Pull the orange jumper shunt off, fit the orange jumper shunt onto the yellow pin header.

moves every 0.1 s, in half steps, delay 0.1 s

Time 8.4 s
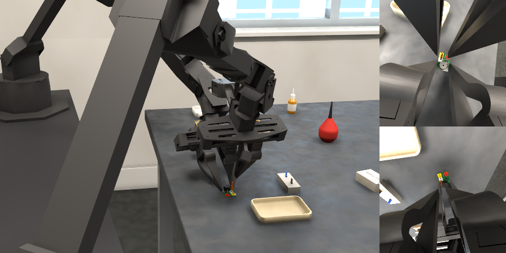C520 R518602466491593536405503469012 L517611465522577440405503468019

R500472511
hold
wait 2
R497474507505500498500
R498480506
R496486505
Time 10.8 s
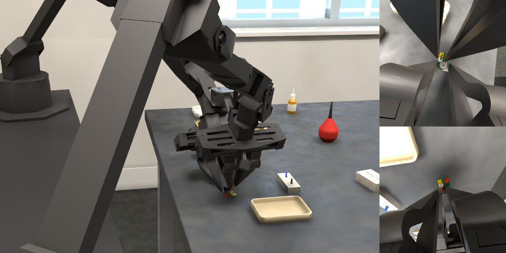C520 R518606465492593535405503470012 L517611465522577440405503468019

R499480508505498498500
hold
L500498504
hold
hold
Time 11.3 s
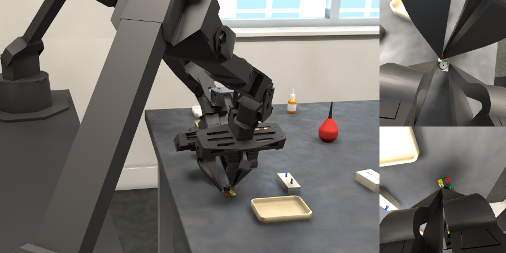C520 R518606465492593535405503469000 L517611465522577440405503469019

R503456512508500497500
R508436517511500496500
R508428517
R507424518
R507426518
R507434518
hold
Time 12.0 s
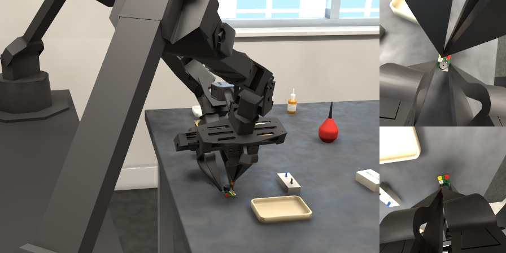C520 R518603465491593535405503469000 L517611465522577440405503469019

hold
hold
R511450509
R515458500511502496500
R516464494
R515472491
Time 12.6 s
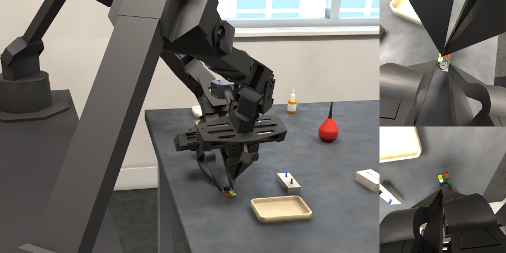C520 R518603465492593535405504469000 L517611465522577440405503469019

hold
hold
R510458507509502495500
R509456508
hold
R507458509508502497500
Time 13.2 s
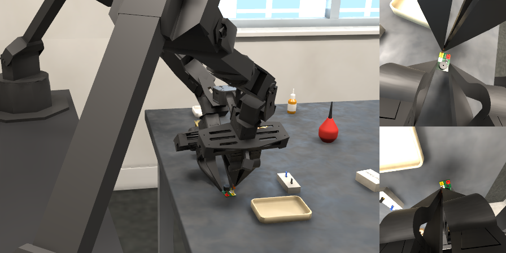C520 R519604463492593535405504469000 L517611465522577440405503469019

R502472512
R498484514505500498500
R496488514
R495488511503500499500
hold
hold
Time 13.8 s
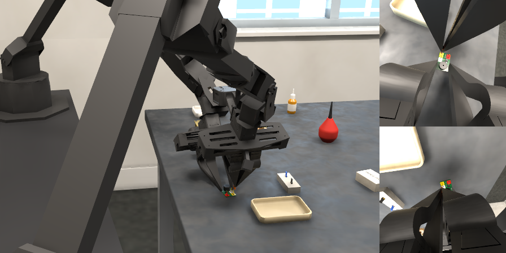C520 R519605463493593535405504470000 L517611465522577440405503469019

R505486513
R510486513
R512486514
R512484514507500499500
hold
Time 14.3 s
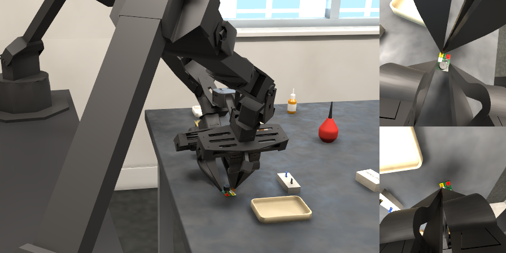C520 R518606463492593535405503470000 L517611465522577440405503469019

hold
R508490508503502497500
R504498502501500498500
R501508498498500499500
R498514495497500501500
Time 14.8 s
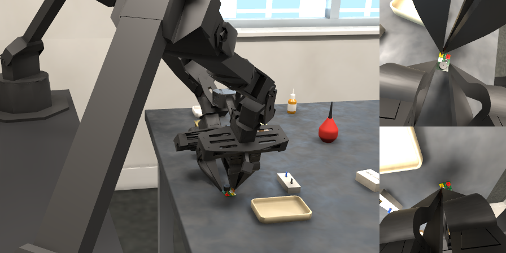C520 R518606463492593535405503469000 L517611465522577440405503469019

R499516493496500500500
hold
R500498500500500500500
R501486507503500499500
R501484507
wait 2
R502484510505500498512 L509470495498500495515
L518448488495498491500
L519444486493498491500
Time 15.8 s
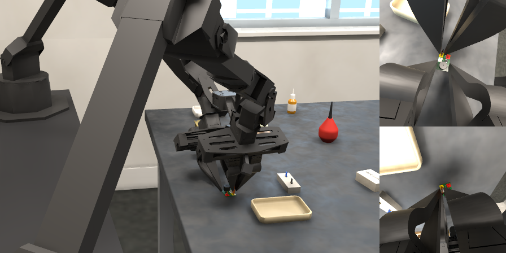C520 R518607463492594534405503469012 L517611465522577440405503469024

R501484507 L516442483
R501484507503500499500
hold
hold
hold
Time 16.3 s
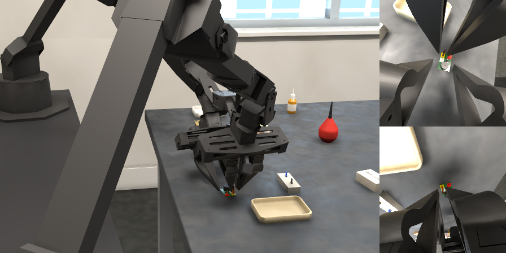C520 R519607463492594534405503469012 L517611465523577440405503468034

hold
R504450502505502498500 L516422489494498489500
R508418492508502497500 L515398496
R510392472 L507378505
R516374452 L495374517
R521382431 L482382531
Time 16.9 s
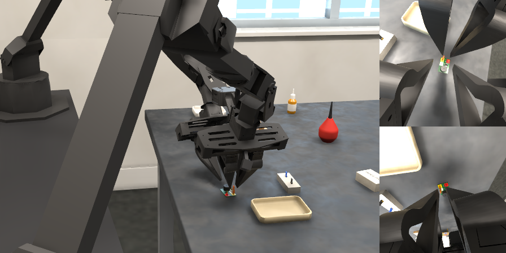C520 R518603461491594534405502469012 L518604465524576440406504467034

R522396418 L477392543
R518416423 L477410543
R513434438 L482426536
R510450463 L490444524
R505460483
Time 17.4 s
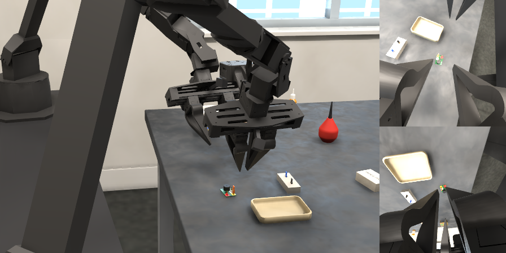C520 R521589446492593535405503470012 L512590472525576439406505467034

hold
hold
hold
hold
hold
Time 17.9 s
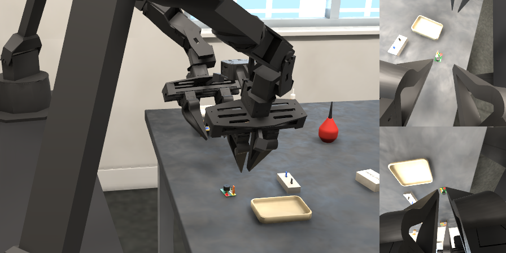C520 R521588444492594535405503470012 L511589473525576440406504467034

hold
hold
hold
hold
hold
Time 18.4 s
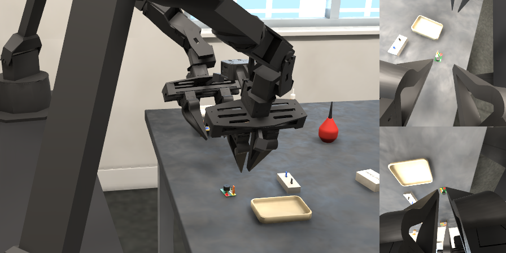C520 R521588444492594535405503470012 L511589473525576440406504467034

done
